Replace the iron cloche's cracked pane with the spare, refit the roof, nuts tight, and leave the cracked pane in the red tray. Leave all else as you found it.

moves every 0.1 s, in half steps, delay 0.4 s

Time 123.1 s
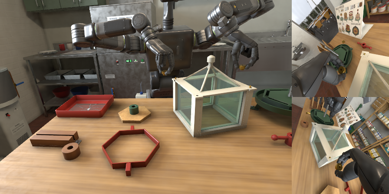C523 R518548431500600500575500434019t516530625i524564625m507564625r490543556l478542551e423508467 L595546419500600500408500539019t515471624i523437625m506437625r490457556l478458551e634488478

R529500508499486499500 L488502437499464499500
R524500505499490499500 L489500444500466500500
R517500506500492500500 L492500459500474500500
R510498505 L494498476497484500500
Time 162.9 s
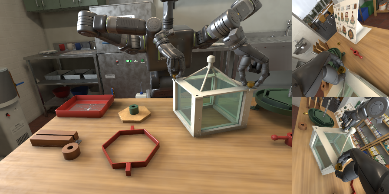C523 R529554434500600500563500423020t515529624i524565625m506564625r491540563l479539556e435496463 L590554394500600500407500538020t515471624i523436626m506436625r490460563l479460556e612490464

R501498501500598500500t503515496i499493498r500501497l500501498 L501496501499602501500t501484495r500499497l500499498
R500498503501602501500r500501498e605472492 L501496501499602501500i499508498l500499498e568544529
R500498503501602501500l500501499 L500496500499596501500
R500498503500604500500 L500496500499592501500r500499499l500499498
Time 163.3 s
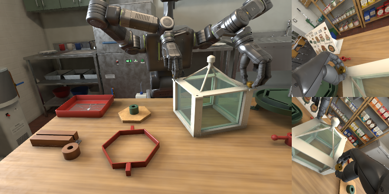C523 R530554434500600500514500401019t514529624i524564625m506563625r490540560l479539554e448487461 L590554394500600501449499586020t515471624i524436625m507436625r490460560l479460554e630489474

R500498503500606500500r500501499l500501499 L500496500499590501500
R501498501500606500500e574510491 L500496500500588500500
R501498501503608500500 L499496501500588500500r499499499
R500498503501608499500r499502499 L499496501501590501500
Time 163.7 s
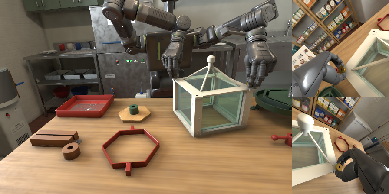C523 R530554434500600500442500419019t514529624i524563625m506563625r490541557l478541552e467481460 L590554394500600501523499597019t516470624i524436625m507436625r490459557l478459552e643497480

R500500503501610499500e540524490 L499498501501594501500e461540452
R500498503501604499500 L497496503501592501500
R499498501501592499500 L497496503500582500500
R499498501500572500500t503512497 L497496503501566501500
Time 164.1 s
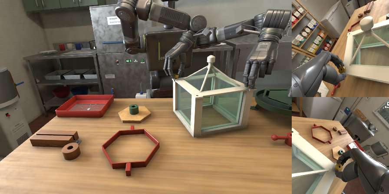C523 R530554434500600500402500478019t514529624i524564625m507564625r490542556l478542551e482482458 L591554394501600500574500567019t516470624i524436626m507436625r490458556l478458551e646508478

R500498503500540500500t503510497i499494498m499495498 L498496504501538501500
Rt503512497i499493498m499494498
Rt502509497i499494498m500495498 L498496504
hold
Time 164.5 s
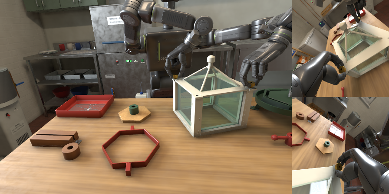C523 R530554434500600500407500538019t515530624i524564625m507564625r489543556l478542551e487487456 L591554394500600500598500520019t516470624i524436626m507436625r490458556l478458550e638515468

Rt501508498i499495499m500496499 Lt500488497i498508498m499506498r500499500
R499498501500498500500t500503500i499498500m500498500 L497496503500498500500t500495499i499503499m500503499
R499498501500494500500t500500501i500501500m499500500 L497496503500494500500t500501500i500499500m500499500r500501500
R499498501500480500500t500499500m500501500 L497496503500482500500r500501500
R499498501500460500500t500498500i500501500m500502500 L499496501501466499500t500501500i500498500m500498500e526486525
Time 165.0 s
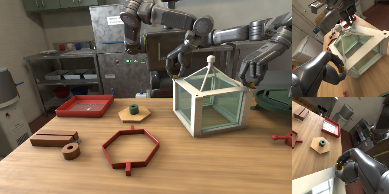C523 R530554434500600500415500553019t516529624i524564625m506564625r489543556l478542551e487488455 L591554394499600500600501504019t516470624i524436626m507436625r490458556l478458550e633516465

R497498503499434499500t500497500i500502500m500502500 L500498503501442499500t500502500i500498500m500498500
R497498503499410499500t500496500i500504500m500504500e488478511 L498496504499420499500t500504500i500496500m500496500
R497498503500398500500m500503499 L498498504499410499500t500503500i500496500m500497500
R497496503500394500500r500499502l500499501 L497496503500408500500
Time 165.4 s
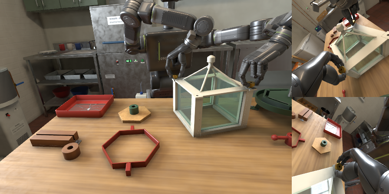C523 R530554434499600500411499545022t516528625i524566626m506565626r489543556l478542551e488488455 L590554394499600500599501512023t516472624i524434626m507434625r490458556l478458550e635516466

R496498501500394500500m500501500r501496504l501497503 L496498501501408501500i500499500r500502503l500501501
R496498501500392500500r500499505l501498505e442484511 L494496500500410500500t500501500r500501506l501502505e501444524
R497498503500394500500r500499503 L496496501500412500500i500501500r500501505l501503505
R497498503500396500500t499500500r500501504l500500502 L497496503500410500500r500500503l501501506
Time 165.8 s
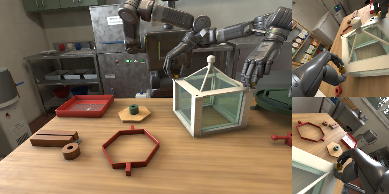C523 R530554434500600500401500486030t516524625i524570626m506569625r489543556l478542551e485484457 L591554394501600500579499561030t515475624i524430626m507431625r490458556l478458550e644511475

R499496501500398500500r500501503l500500502 L497496503500404500500r500500502l500501504e464458487
R499498501500396500500r500501503 L499498501500398500500r500500502l500500503
R499498501500398500500r500500502l501500502e401524511 L497498500500396500500r500500502
R497498503500404500500 L496498501499396499500r500500502l500500501
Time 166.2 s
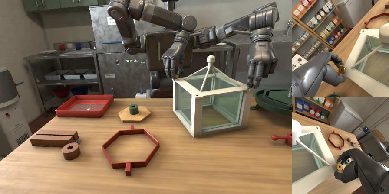C523 R530554434500600500436500423031t516524624i524570626m506570625r490541561l478539556e473481459 L591554394500600501530499595031t515476624i524430626m507431625r490460562l479461555e645501480

R497498503500408500500r500499501l500500502 L497496503499394499500r500500502
R497500503501410499500r500499501l500500502 L499498501501392499500e406490449
R497498500501410499500 L499500501503390500500
R497498500500412500500r500499501 L497500503503388500500
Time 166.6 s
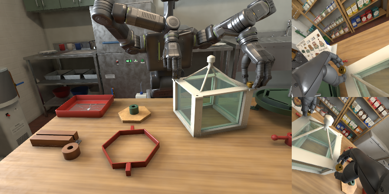C523 R530554434500600500502500400031t515524624i524570626m506570625r490542564l479539558e455484460 L590554394499600500463499593031t515476624i524430626m507430625r490460564l478461559e636493476

R500498500499418499500e456544506 L496498504501396501500e410526453
R501498501499430499500 L497498506500410500500
R501496501499452499500 L498498504500440500500
L501500504501472499500
